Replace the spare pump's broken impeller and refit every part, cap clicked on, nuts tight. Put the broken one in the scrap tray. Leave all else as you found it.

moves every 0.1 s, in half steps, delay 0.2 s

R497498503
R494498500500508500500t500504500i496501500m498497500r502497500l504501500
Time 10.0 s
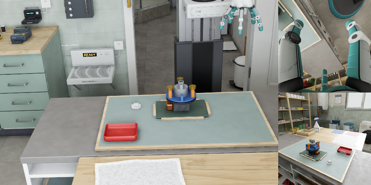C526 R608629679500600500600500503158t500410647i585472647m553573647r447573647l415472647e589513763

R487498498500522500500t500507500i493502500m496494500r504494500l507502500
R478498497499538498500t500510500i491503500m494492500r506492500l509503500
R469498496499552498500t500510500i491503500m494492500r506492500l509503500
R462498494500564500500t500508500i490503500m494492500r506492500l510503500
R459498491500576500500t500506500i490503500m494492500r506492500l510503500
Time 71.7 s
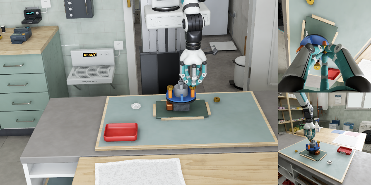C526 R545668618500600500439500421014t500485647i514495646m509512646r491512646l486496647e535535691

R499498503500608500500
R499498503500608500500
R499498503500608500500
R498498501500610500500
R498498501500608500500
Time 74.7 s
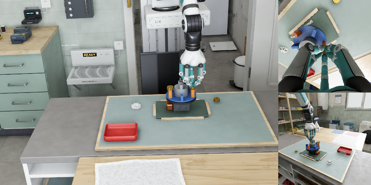C526 R545668617501600500509500400013t500485646i513495646m507511646r491512647l485494647e535535691

R499510504500390500500m506503503
R499510504500390500500m506503502l503502498
R498512505501390502500m506504502
R498512505501390502500
R498512505500390500500l499499501
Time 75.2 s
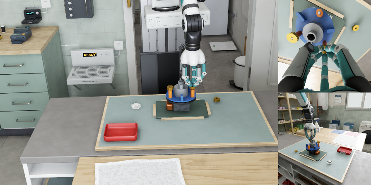C526 R545668617501600500588499453013t500485646i514496647m509511647r491512647l486496647e535535691

R498510505500390500500
R498510505498390501500i505497503l498499502
R498510505498390501500l498499501
R497512503500390500500m504503503
R497512503500390500500
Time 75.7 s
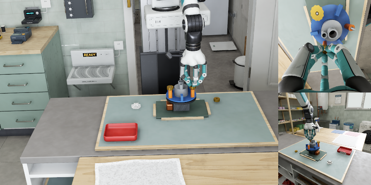C526 R545668617500600500587500549014t500485646i515497646m510512646r492512647l487496646e536535691

R497512503500390500500
R497506503500418500500i504496503l498499501
R496496501499462498500m503503503l497499501
R496492501499516498500i504495502m503503502l498499500
R494494502500564500500m501501501l500500499
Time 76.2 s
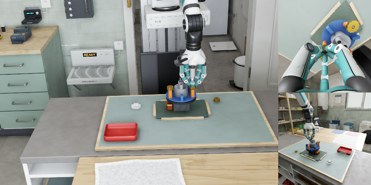C526 R545668618499600500514500599014t500485646i515497647m510512647r492512647l487496647e536535691

R497496503500592500500i498501499m498498498l501500500
R499498504498602501500i497503498m497498498
R499498503498602501500m497498498
R499498503500602500500i498502499
R496498501499602498500
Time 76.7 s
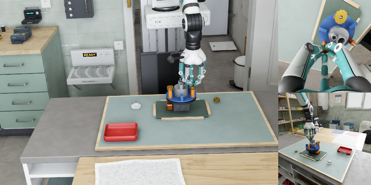C526 R545667618500600500564500577015t500485646i516494648m510513648r492512647l485495647e535534691

R496498501499602498500
R499498503500602500500
R499498503500602500500
R499500503500602500500
R496498501500604500500
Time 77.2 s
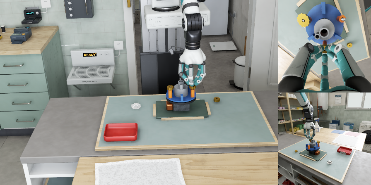C526 R545667618500600500600500494014t500485646i515496647m509512647r492512647l486495647e535534692

R498498501500604500500
R499498503500602500500
R499500503499602498500
R497498503499602498500
R496498501500602500500
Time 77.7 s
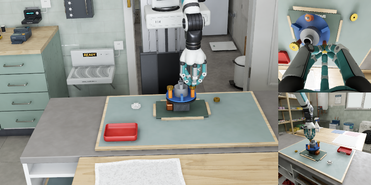C526 R545667618500600500554500416014t500485646i515496647m509512647r492512647l486495647e536534692

R498498501500602500500
R499504503500576500500
R499512503500536500500
R497514503500482500500
R499510503499434498500r499500500
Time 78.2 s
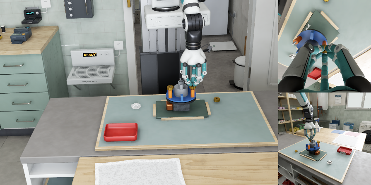C526 R545668618500600500470500405014t500485646i515496647m509512647r492512647l486495647e535535691

R499510503499406498500l499501500
R499510503500396500500i498499499r499501501
R499510503500394500500l498502501
R499508503502394499500r499502501l498503501
R499508503502394499500
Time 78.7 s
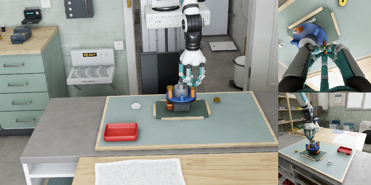C526 R545668618500600499524500403013t500485646i515496647m509513647r492511646l487494646e535535691

R499508503500396500500
R499508504500396500500i497500499r498503502l497504502
R499508504500394500500
R499508503500394500500
R499510503502396499500i496499498l496504502
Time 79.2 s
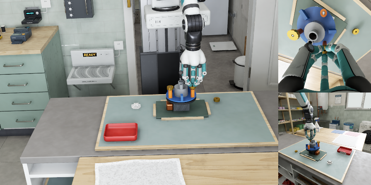C526 R545668618500600500592500462013t500485646i516495647m509513647r492511646l487494646e536535691

R499510504502396499500
R498510505500394500500r497503502
R498510505500394500500i495499498m500499499l495504502
R499510504500394500500m500498499
R499510504501396502500r497502502
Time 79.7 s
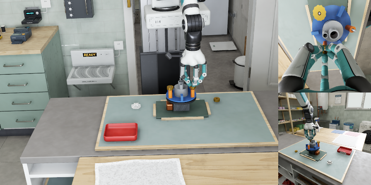C526 R545668617500600499585500553014t500485646i515495647m509513647r492512646l487495646e535535691

R499510504501396502500l495503502
R498504505503420501500m499497499l495503502
R497494503502460499500i495501498r496502503
R497492503i496501498l495503502
R499494504l498500501
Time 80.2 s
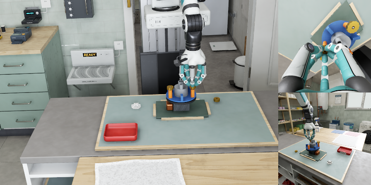C526 R545668618500600500514500599015t500485646i514494647m509513647r491513646l486496646e535535691

Ri500501500m499499500r502499499l502498499
Ri502500501m500501500r503498498l503497499
Ri503500502
Rt500496501i506499501m503505500r499502499l498498499
Rt500493500i509498500m505507500r496505499l494497499
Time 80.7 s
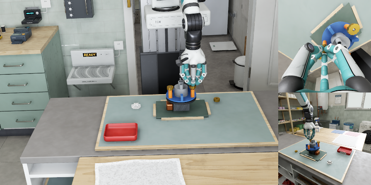C526 R545667618500600500509500600014t500485646i512495646m508511646r490513648l484497647e535534692

Rt500490501i511497500m506509501r494508500l491496500
Rt500493500
Rr497504500
hold
Rl499500500
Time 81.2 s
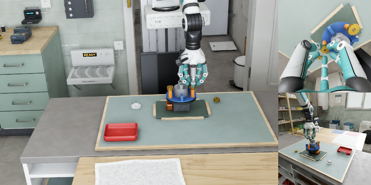C526 R545667618500600500509500600032t500475647i523493646m514520647r486519647l477492647e535534691

hold
R498502501
R496510501
R497516503
R497518503
R499512503
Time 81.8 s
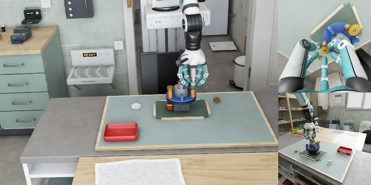C526 R545668618500600500509500600035t500474647i525492647m515521647r485521646l475492647e535535691

hold
hold
Ri499500500m499499500l501500500
Rt500504500i496501500m497496500r502497500l504502500
Rt500505500i495502500m497495500r503496500l505502500
Rt500505500i495502500m496495499l505502500
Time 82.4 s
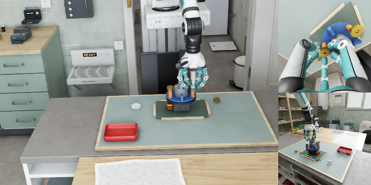C526 R545671618500600500509500600035t500474647i525492647m515521647r485521646l476492647e536536690

Rt500505500i495502500m496495499r503496500l506502500
Rt500505500i495502500m498497500r503496500l506502500
Rt500500499i499500499m500499499r502498500l501500499
Rt500504497i494501496m496494496r503496497l506502496
Rt500507496i489503494m493490494r505492495l511503494
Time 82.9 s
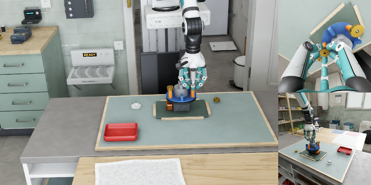C526 R545671618500600500509500600024t500480647i520494648m512517648r488517647l481494648e536536690

Rt500510496i486504493m491488493r507490493l514505493
Rt500509496i487504494m492489493
R496490501
R496478501
R499470503500510500500
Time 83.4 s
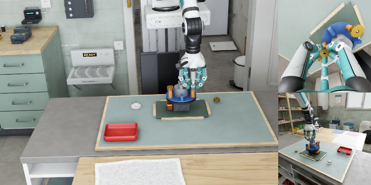C526 R545671618500600500509500600022t500481647i519494646m511515647r489516646l482494647e536536690

R501468502500524500500
R510466505500546500500
R524466508500568500500
R539472514500582500500
R548484517500590500500
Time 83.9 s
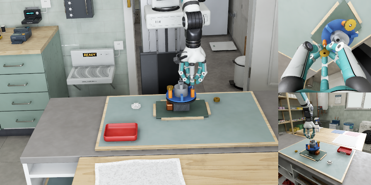C526 R546665618500600500527500596022t500481647i519494647m511515647r489516646l482494647e536533693

R555492517500592500500
R555496519500592500500
R553498519500594500500
R553504517500594500500
R550512516499596498500
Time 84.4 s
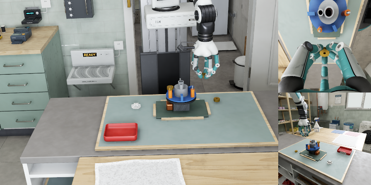C526 R559661622500600500588500547022t500481647i519494647m511515647r489516646l482494647e541531697

R541530515499598498500
R529546511501600497500
R520556508502602499500
R513560506500602500500r505490495l513505493
R508562506498604501500
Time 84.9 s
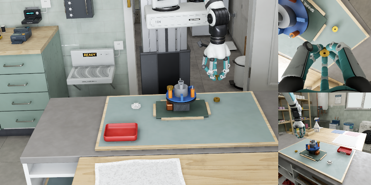C526 R571667625500600500592500461022t500481647i519494647m511515647r489516646l482494647e547534695

R506562504499606498500
R503564503499606498500
R501564504500606500500
R501558504500596500500
R499550503498584501500
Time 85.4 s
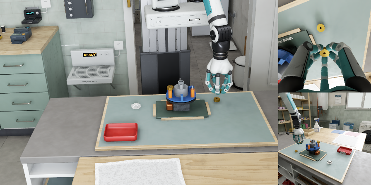C526 R574684626500600501521500402022t500481647i519494647m511516647r488515646l482494647e552543687

R498540501498564501500
R499530503499544498500
R498522501499524498500
R497518503
R497510503i488502494m494489494l513506493
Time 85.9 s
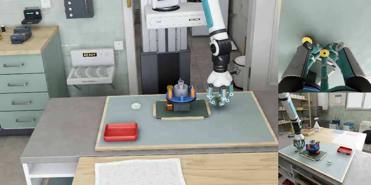C526 R575697626500600500454500411022t500481647i519494647m511516647r488515646l482494647e554552682

hold
R498500501
R498500501
Rt500508496i489503494m494490494r506492495l512505493
Rt500504498i495501498m497496498r503496498l505502497
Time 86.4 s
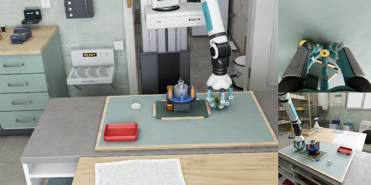C526 R575700626500600500451500413022t500481647i518494647m511515647r488515646l482494647e554554681

Rt500499500i500500501m500501500r499500500l500500501
Ri501500500r499500500l499500500
Rm501501500r499501500
Rt500499500i501500499l499500499
Rt500498500i502499500m501501500r499502500l498500500
Rt500495500i505498500m503504500r497504500l494498500
hold
Ri503499500l497499500
hold
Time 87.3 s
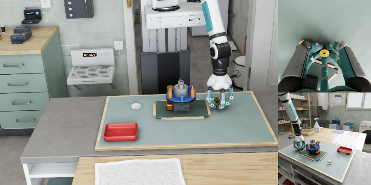C526 R575701626500600500451500413029t500476647i522493647m513518647r486518646l478493647e554554681

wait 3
R499496503
R499488503
R499474503498502501500
R496454501498516501500
R496438501500536500500
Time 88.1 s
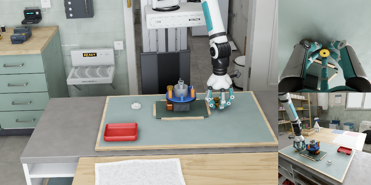C526 R575700626500600500451500413036t500474647i525492647m515521647r484521647l475492647e554553681

R490420501502562499500
R485404499500584500500
R470398498500596500500
R454400497500602500500
R434414493502604499500
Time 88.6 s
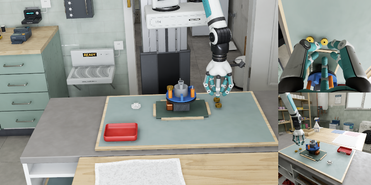C526 R573682626500600500419500441036t500474647i525492647m515521647r484521647l475492647e551542689

R418430489502602499500
R402454488500602500500
R394474487501602502500
R390490488501602502500
R391496485500602500500
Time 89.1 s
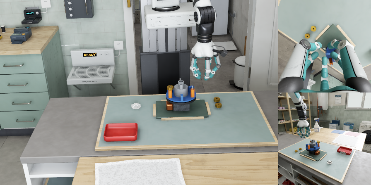C526 R558663624501600500402501521036t500474647i525492647m515521647r484521647l475492647e539530697

R401498488500592500500
R411498489501580502500
R432498492501562502500
R452498496498544501500
R472498499498526501500
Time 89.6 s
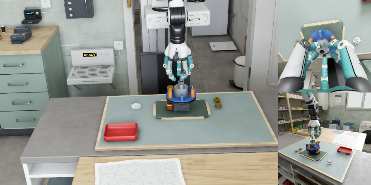C526 R528661620501600500462500593036t500474647i525492647m515521647r484521647l475492647e528530696

hold
hold
hold
hold
Rt500502500i499501500m499499500r501500500l502501500
